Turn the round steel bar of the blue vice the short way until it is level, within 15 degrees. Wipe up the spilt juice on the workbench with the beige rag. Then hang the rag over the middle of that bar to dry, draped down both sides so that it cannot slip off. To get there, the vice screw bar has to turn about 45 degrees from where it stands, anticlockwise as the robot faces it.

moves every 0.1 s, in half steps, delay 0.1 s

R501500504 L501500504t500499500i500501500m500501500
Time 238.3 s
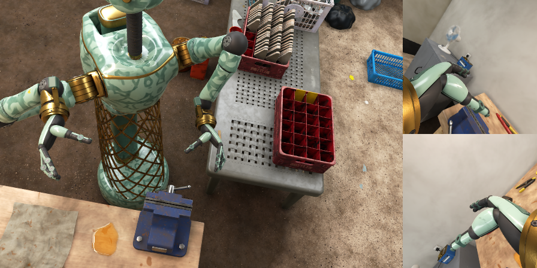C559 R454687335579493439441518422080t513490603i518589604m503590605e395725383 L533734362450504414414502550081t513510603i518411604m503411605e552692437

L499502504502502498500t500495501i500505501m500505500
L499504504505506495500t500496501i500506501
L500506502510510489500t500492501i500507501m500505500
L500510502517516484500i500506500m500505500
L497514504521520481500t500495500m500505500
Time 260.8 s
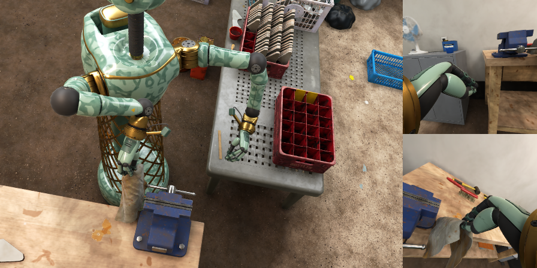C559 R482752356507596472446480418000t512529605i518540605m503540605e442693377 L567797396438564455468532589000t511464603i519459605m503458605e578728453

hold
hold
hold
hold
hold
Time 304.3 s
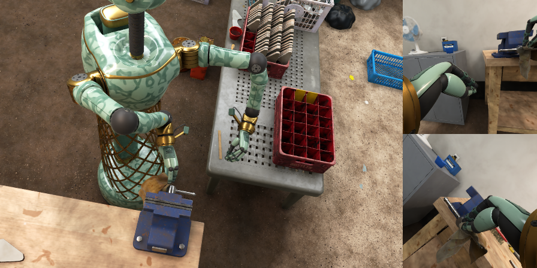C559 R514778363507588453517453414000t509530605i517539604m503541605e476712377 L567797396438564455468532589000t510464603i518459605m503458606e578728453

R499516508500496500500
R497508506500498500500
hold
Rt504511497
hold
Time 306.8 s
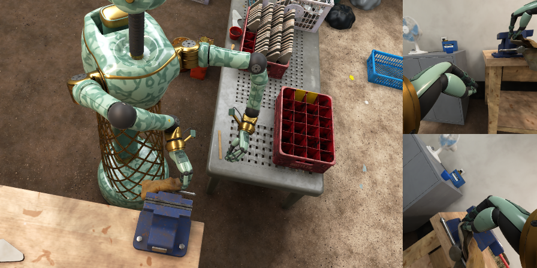C559 R525769354508585447533448421000t509530605i517539604m503541605e474708378 L567797396438564455468532589000t510464603i518459605m503458606e578728453

R503498496500498500500
hold
hold
R496500501
hold
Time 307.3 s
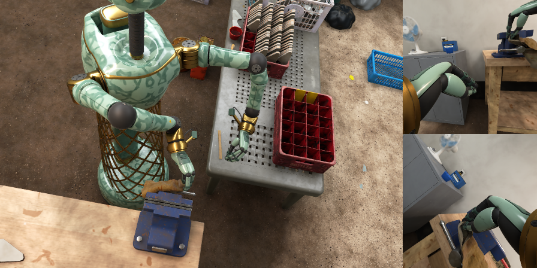C559 R526769353508585448534448421000t509530605i517539604m503541605e474708378 L567797396438564455468532589000t510464603i518459605m503458606e578728453

hold
R495496505498498500500
R492490511496496501500
R491482519493494503500
R488476524491492505500e497488506
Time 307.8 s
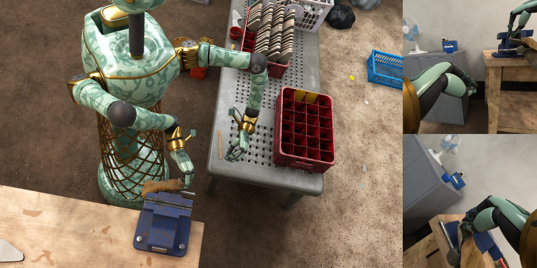C559 R525767355509584446536447423000t509530605i517539604m503541605e474707379 L567797396438564455468532589000t510464603i518459605m503458606e578728453

R487472528489490506500
R487474528489490506500
R487474528489490504500
R487478528489490504500
R494500525489490506500
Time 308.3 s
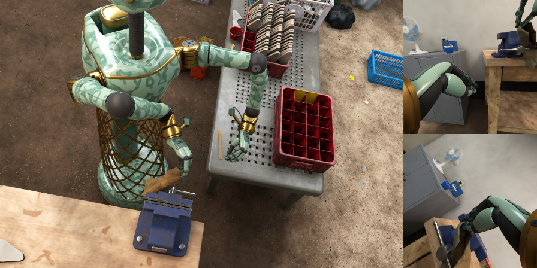C559 R523760362510578439545441433000t509530605i517539604m503541605e473701382 L567797396438564455468532589000t510464603i518459605m503458606e578728453

R499524518491492505500
R504536513493494503500
R505538509493496503500
R505540507493496503500
R505536505
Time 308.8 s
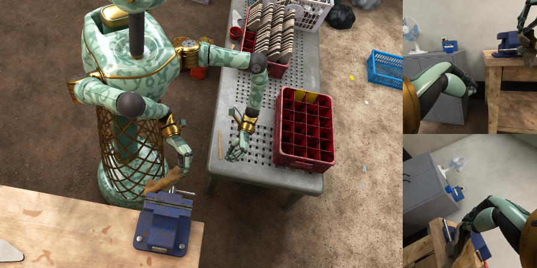C559 R524767366511573433552438441000t509530605i517539604m503541605e479705386 L567797396438564455468532589000t510464603i518459605m503458606e578728453

R503526505498498502500
R499518504498498502500
hold
hold
hold
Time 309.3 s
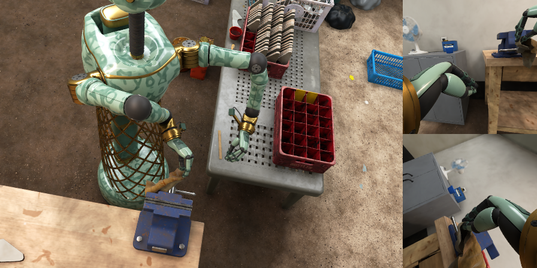C559 R525772366511572431554438443000t509530605i517539604m503541605e484710387 L567797396438564455468532589000t510464603i518459605m503458606e578728453

R500504502e501512492
R502510500498498500500e502520488
R504516499498498502500e506524491
R508520499498498502500e507526493
R509524497498498502500
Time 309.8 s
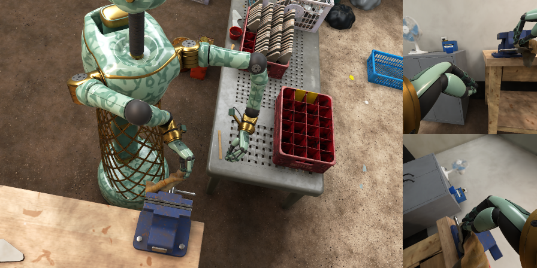C559 R526775366511571431555438444000t509530605i517539604m503541605e484714385 L567797396438564455468532589000t510464603i518459605m503458606e578728453

R507526495498498502500
R506524491e504528490
R506522489500498500500e497532481
R503522484e497530483
R500522486e501520494
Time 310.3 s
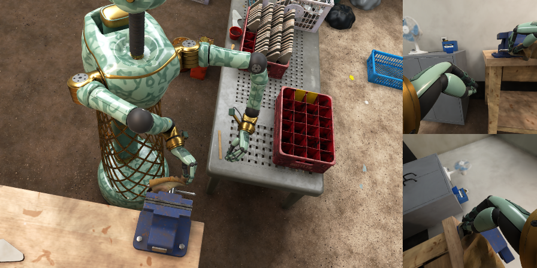C559 R529782363511570430556437446000t509530605i517539604m503541605e486721383 L567797396438564455468532589000t510464603i518459605m503458606e578728453

R500516490
R499508494
hold
hold
R496500501
